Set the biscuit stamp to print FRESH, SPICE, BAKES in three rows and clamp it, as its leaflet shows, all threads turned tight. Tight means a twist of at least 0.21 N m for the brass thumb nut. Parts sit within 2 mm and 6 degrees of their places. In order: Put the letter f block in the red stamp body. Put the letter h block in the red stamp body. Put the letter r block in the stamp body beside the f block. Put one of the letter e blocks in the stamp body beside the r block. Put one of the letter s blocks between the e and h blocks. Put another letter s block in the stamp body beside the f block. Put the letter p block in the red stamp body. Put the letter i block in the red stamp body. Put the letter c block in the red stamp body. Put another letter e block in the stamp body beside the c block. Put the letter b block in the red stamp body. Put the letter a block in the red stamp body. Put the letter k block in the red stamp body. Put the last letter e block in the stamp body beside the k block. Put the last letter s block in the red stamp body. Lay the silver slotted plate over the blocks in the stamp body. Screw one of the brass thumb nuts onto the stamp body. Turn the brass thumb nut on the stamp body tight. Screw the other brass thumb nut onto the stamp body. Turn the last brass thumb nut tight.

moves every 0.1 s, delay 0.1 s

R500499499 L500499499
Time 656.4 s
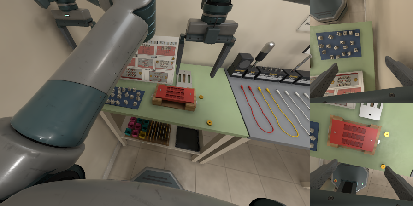C551 R540563339500600500599500484128e616506303 L420562380500600500401500516128e488514331 E508550

L499499499 B500499497
B500496490
B499491480
B499485469
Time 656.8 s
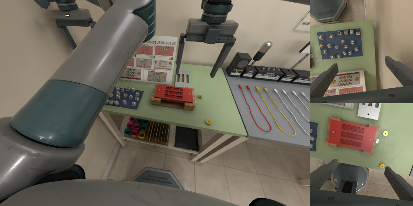C551 R541563339500600500599500484128e616506303 L420563380500600500401500515128e487514331 E508550

B498481459
B498477450
B497473441
B497470434
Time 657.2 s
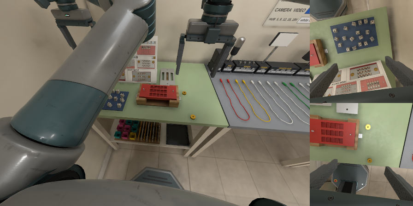C551 R541563339500600500599500484128e617506302 L420562380500600500401500516128e488514331 E508550

B496468427
B495465422
R500499498 B495463418
B495462416
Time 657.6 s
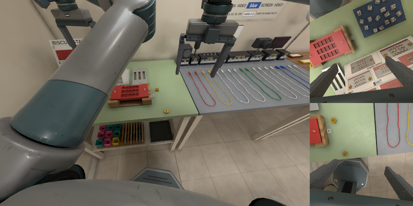C551 R541563339500600500599500484128e612506306 L420563380500600500401500516128e482514331 E508550

B495462414
B494462415
B495462417
B495464419
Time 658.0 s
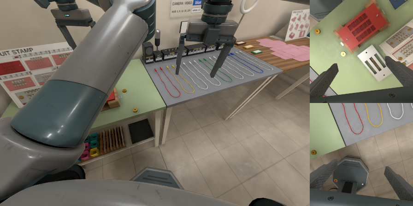C551 R540563339500600500599500484128e616506302 L420562379500600500401500516128e487514331 E508550

B496466423
B496468429
B497471436
B497475444
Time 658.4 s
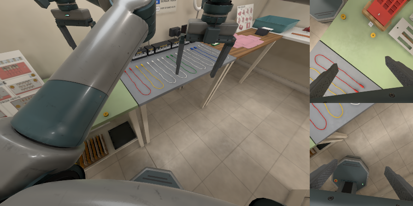C551 R540563339500600500599500484128e616506302 L420562380500600500401500516128e487514331 E508550

B498479453
B498483462
B499487472
B499492482
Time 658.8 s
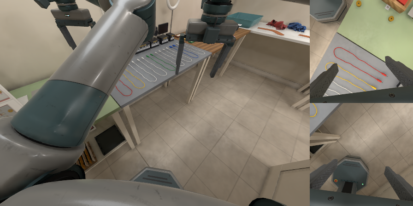C551 R540563339500600500599500484128e615506303 L420562380500600500401500516128e487514332 E508550

hold
hold
hold
hold
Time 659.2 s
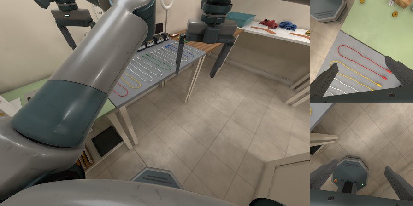C551 R540563339500600500599500484128e616506303 L420562380500600500401500515128e488514332 E508550

hold
hold
E509496
E533488
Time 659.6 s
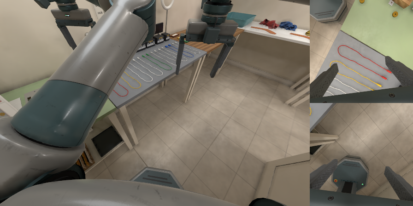C551 R540563339500600500599500484128e616506303 L420562380500600500401500516128e487514331 E508550

E567475
E601462
E627453
E637449
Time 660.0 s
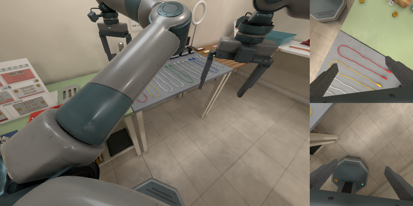C545 R569565322500600500591500458128e631508267 L464564394500600500409500542128e515516329 E524544

E632451
E611458
E576471
hold
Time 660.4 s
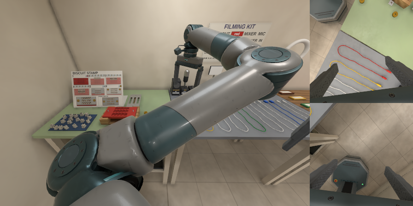C533 R606570272500600500557500418128e632513193 L552569387500600500443500582128e564520305 E554533

hold
hold
hold
hold
hold
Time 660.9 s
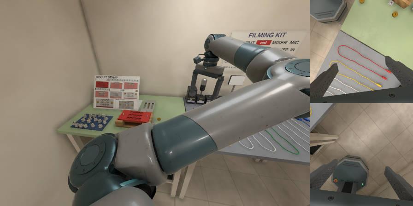C531 R610571262500600500549500413128e629514180 L568570381500600500451500587128e571521298 E560531

L497499500500500500460
L491499501500501500460
L482500502500502500460
L465502504500505500460
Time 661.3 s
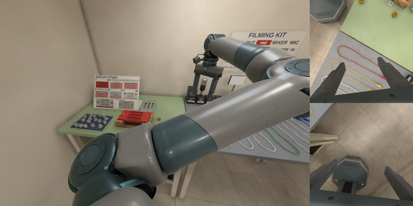C531 R610571262500600500549500413128e628514180 L565570381500600500452500588073e571521299 E560531

L449504507500508500460
L434508509500510500475
L426512510500511500500e490490524
L421517510500511500500
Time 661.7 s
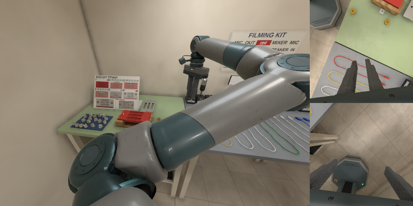C531 R610571262500600500549500413128e629514180 L546572385500600500461500592023e569519304 E560531

L420520510500512501500
L420522510500512501500
L420523511500512501500e480493542
L420523511500512501500e475491546
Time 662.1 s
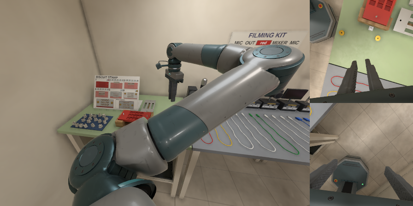C531 R610571262500600500549500413128e629514180 L519580388501600500474500597023e563515317 E560531

L419523510500512501500e471491548
L419523510500512501500e467493551
L420524510501512501500e463494552
L420524511501511501500e458495553
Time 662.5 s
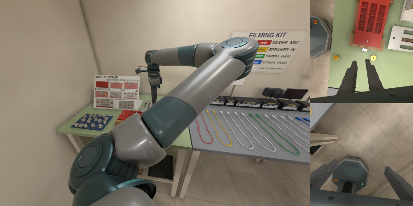C531 R610570262500600500549500413128e629514179 L492588392501600500489501599023e552511334 E560531

L420523510501511501500
L420523510500512501500
L420523510500512501500
L420523511500512501500
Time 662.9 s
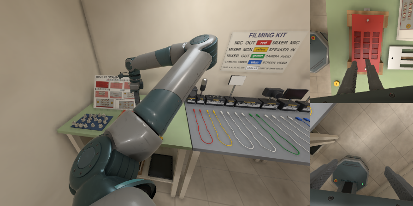C531 R610571262500600500549500413128e629514179 L469595396501600499501501600023e540509348 E560531

L420523511501512501500
L420522510501512501500
L420522510501512501500e430505536
L420522510501511500500
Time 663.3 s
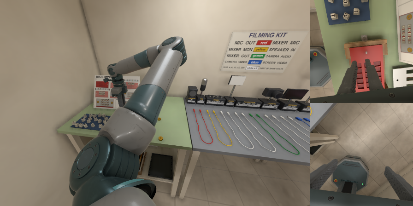C531 R611571262500600500549500413128e629514179 L442604400500600499515501599023e518510365 E560531

L421523510501511500500
L427523509501511501500
L437523508501510501500
L454522506501507501500
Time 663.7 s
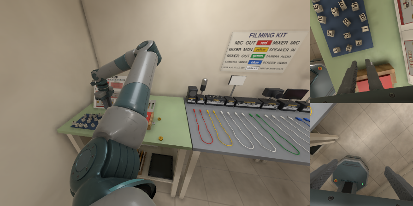C531 R611570262500600500549500413128e630514179 L414613404501600499529501596023e488515377 E560531

L470520504501504501500
L485517502
L494514501
L498510500
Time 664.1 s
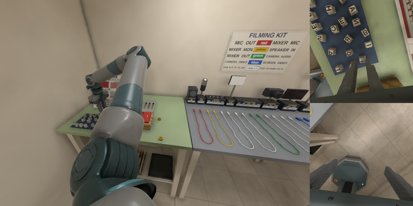C531 R611571261500600500549500413128e630514179 L407619405500600499533501594023e480518379 E560531

L500506500
L500502499
hold
hold
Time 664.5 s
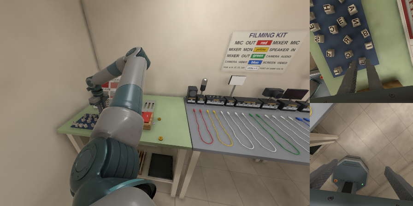C531 R611571262500600500549500413128e629514179 L406622405500600500533500594023e479520380 E560531

L500499499
hold
hold
hold
L499498498
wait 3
L501498499
L502499500
L502503500
L501507500
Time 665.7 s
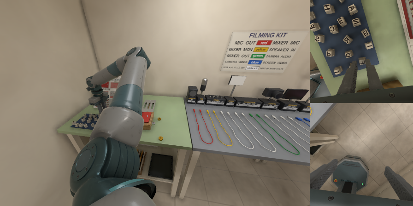C531 R611571262500600500549500413128e629514179 L407621405500600500533500595023e480520380 E560531

L500511499
L500513499
L500512499
L500509499
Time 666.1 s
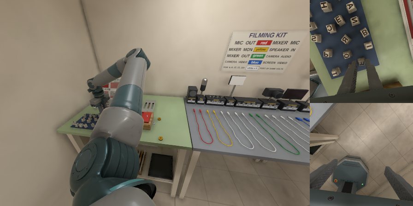C531 R611571262500600500549500413128e629514179 L407626406500600500533500595023e479522381 E560531

hold
hold
hold
L499499498501500500477
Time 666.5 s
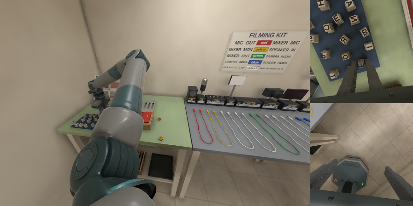C531 R611571262500600500549500413128e629514179 L407627406500600500533500595023e479522381 E560531

L499498498
hold
L500496499
L500492499
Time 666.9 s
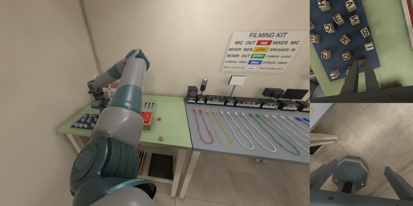C531 R611571262500600500549500413128e629514179 L407627406500600500533500595015e479522381 E560531

L500485499
L501472499
L505460499
L516453499500499500500
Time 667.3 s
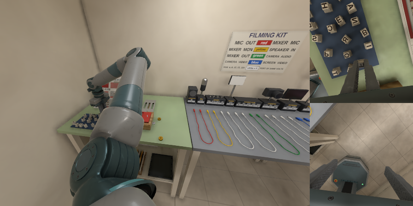C531 R611571261500600500549500413128e629514179 L407622406500600501533500595015e480520380 E560531

L530455500499498500500
L549466501499497500500
L565480501499496500500
L575491501500495499500
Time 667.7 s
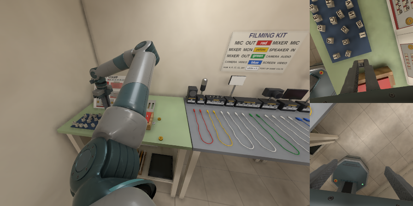C531 R611571262500600500549500413128e629514179 L422607406499600500530500595015e496513375 E560531

L579496501500494499500
L579498501500494499500
L579499501500495499500
L578499501500495499500e560505470
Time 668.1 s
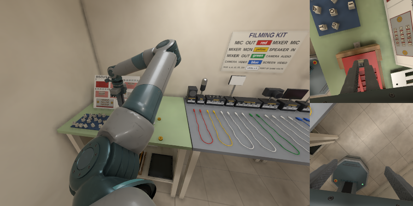C531 R611571262500600500549500413128e629514179 L445607407499600500524500597015e513513368 E560531

L576499501500495499500e556506469
L566499501499495499500e546507472
L553500500e536507477
L533502500500498499500
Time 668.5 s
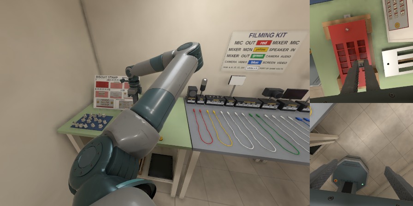C531 R611571262500600500549500413128e629514179 L470607407499600500518500598015e532515358 E560531

L517502500
L506501499
hold
hold
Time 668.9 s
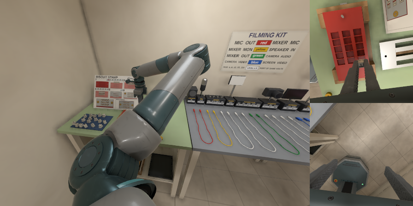C531 R610571262500600500549500413128e629514179 L476608407500600500517500599015e537516354 E560531

hold
L500506500
L499514500
L499519500
L499518500
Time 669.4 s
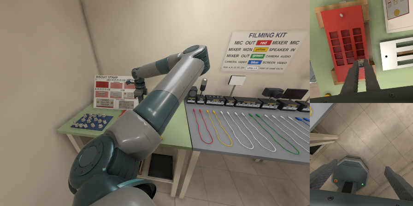C531 R611571262500600500549500413128e629514179 L477611408500600500517500599015e538517355 E560531

L500514499
L500510498
L500505498
hold
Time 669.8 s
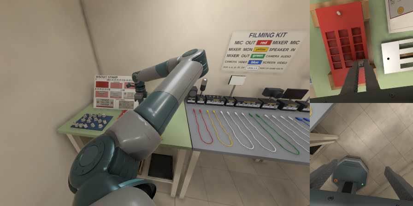C531 R611571262500600500549500413128e629514179 L477616408500600500517500599015e538520356 E560531

L499500499
hold
hold
L500498499500499500510
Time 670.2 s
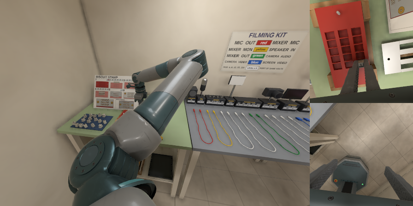C531 R611571262500600500549500413128e629514179 L476616408500600500517500599015e538521357 E560531

L500496499500499500508
L500492499
L499487498500501500500
L496482498500502500500
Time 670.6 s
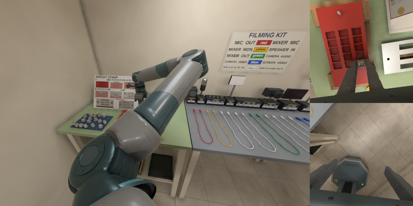C531 R611571262500600500549500413128e629514179 L476615408500600500516500599023e538520356 E560531

L490480498500504500500
L476485498500510500500
L460492497500517500500
L442497496500525500500
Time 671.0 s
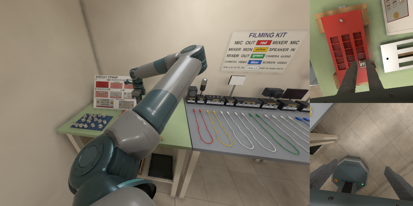C531 R610571262500600500549500413128e629514179 L470610408500600500526500596023e533516358 E560531

L430499495500530500500e446482525
L424499495500533500500
L422499494501534500500
L421499494501534501500
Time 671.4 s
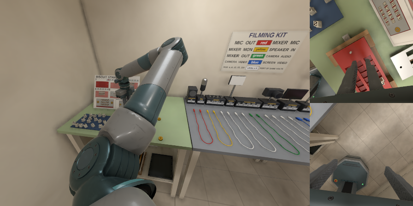C531 R611571262500600500549500413128e629514179 L446610406501600500560500580023e512509367 E560531

L421498494501534501500
L422498494500534501500
L421499494500535501500
L421499494500535500500
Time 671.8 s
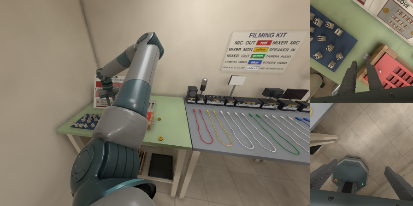C531 R611571262500600500549500413128e629514179 L422609405500600500584500555023e494507372 E560531

L421499494501534500500
L421500494501534500500
L422502494501534501500
L423509494501534501500
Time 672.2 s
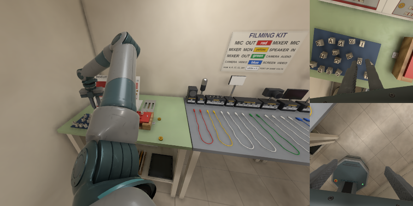C531 R611571262500600500549500413128e630514179 L392610404501600500599499511023e462507374 E560531

L426517495501533501500
L436526495500528501500e443533501
L448530497501522501500e458538504
L467527498501514501500
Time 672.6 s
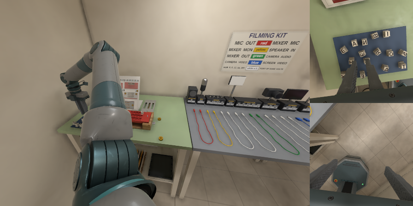C531 R611571262500600500549500413128e630514179 L370618403501600499597499477023e442518374 E560531

L483519499501508501500
L493509499
hold
hold
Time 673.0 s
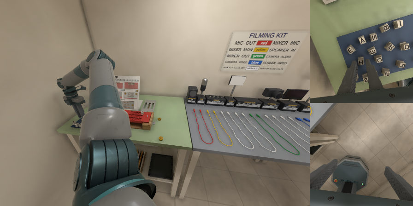C531 R611571261500600500549500413128e630514179 L365623403500600500595500470023e438522375 E560531

hold
L500499499
L500500499
L500504499
L500509499
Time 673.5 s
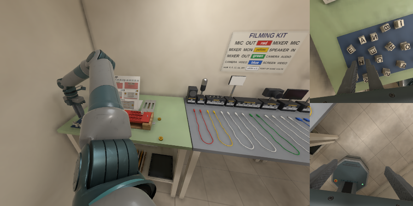C531 R611571262500600500549500413128e630514179 L365623403500600500595500470023e438523375 E560531

L500512499
L499512499
L500508499
hold
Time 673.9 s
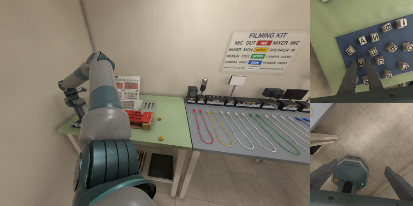C531 R611571262500600500549500413128e630514179 L365627403500600500595500470023e437524375 E560531

hold
hold
L499498499500500500477
L499498499
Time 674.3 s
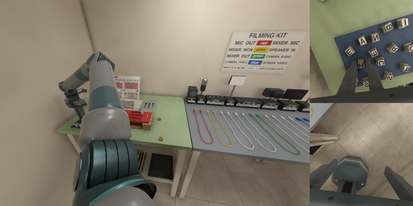C531 R611571262500600500549500413128e630514179 L365628403500600500595500470023e437525375 E560531

L499497499
L500496498
L500491498
L500485499
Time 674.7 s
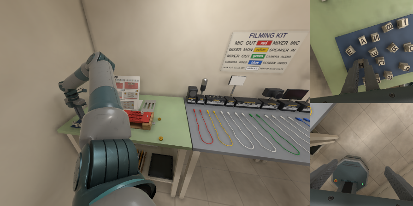C531 R611571262500600500549500413128e630514179 L365627403500600500595500470014e437524375 E560531

L501471499500498500500
L504459500500495500500
L513453500500486500500
L526456501500474500500
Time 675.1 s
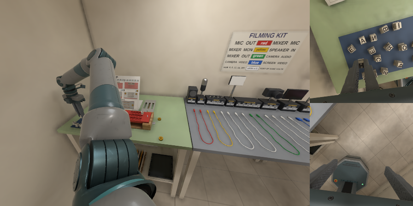C531 R611571262500600500549500413128e630514179 L366618403500600500596500473014e439521375 E560531

L541467502500458500500
L553480505500445500500
L561491505500437499500
L564497506500434499500
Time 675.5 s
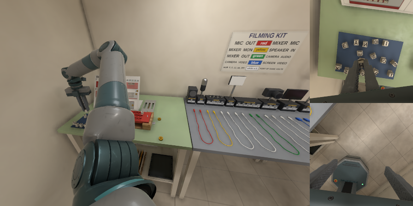C531 R611571262500600500549500413128e630514179 L380607405499600500597501523014e453514376 E560531

L564499505500433499500
L565499505500432499500
L565499505500432499500
L565499505500432499500
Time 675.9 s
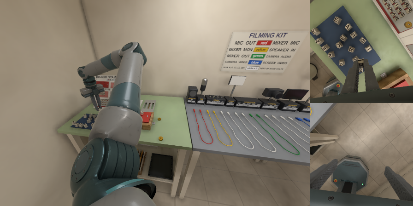C531 R611571262500600500549500413128e629514179 L405607407499600500543500590014e481516378 E560531

L563499505500434499500
L562499505500435499500
L562499505500435499500
L562499504499435499500
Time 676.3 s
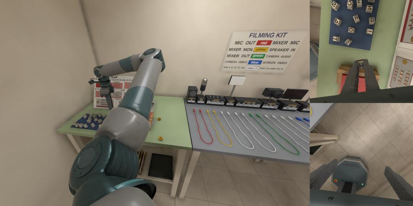C531 R611571262500600500549500413128e629514179 L423607408499600500476499597014e498520377 E560531

L561499504500436499500
L560499505500437499500
L554501504500443499500
L546503504500451499500
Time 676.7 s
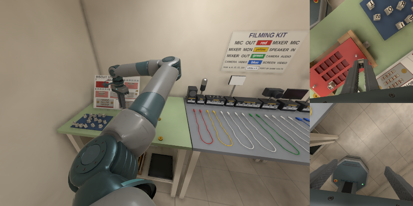C531 R611571262500600500549500413128e629514179 L444607410499600500416499554014e517528373 E560531

L531506502500466499500
L518507500500480499500
L507505499500491499500
hold
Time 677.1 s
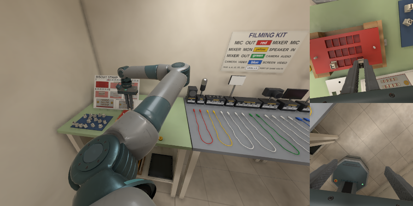C531 R611571262500600500549500413128e629514179 L455610411500600500402500517014e528534369 E560531

L500500499500499500500
hold
hold
L500504499
